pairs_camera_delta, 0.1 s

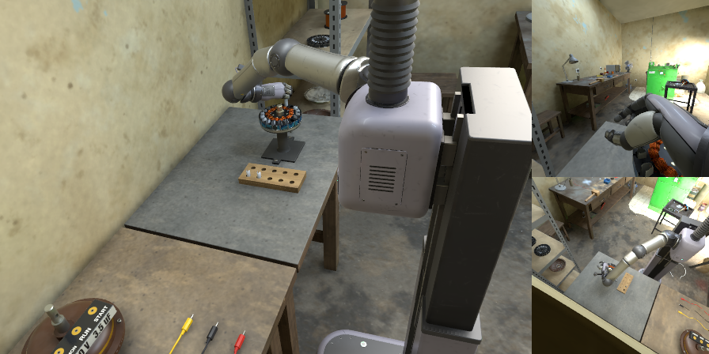R 67 -287 1361, 48 -4 88, 88 -4 -48, 8, tips 13 25 104, 13 54 105, 6 36 62, -9 34 55. Base. Camera 1586, -11 -79 -61

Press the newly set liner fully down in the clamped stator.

position x=+2 y=+8 z=+7 rotation rx=-0.1 ry=-0.1 rz=+0.0 grip=+1 thumb thumb_x=+0 thumb_y=+0 thumb_z=+0 index index_x=+0 index_y=+0 index_z=+0 middle middle_x=+0 middle_y=+0 middle_z=+0 ring ring_x=+0 ring_y=+0 ring_z=-1 | base forward=+0 left=+0 turn_left=+0.0
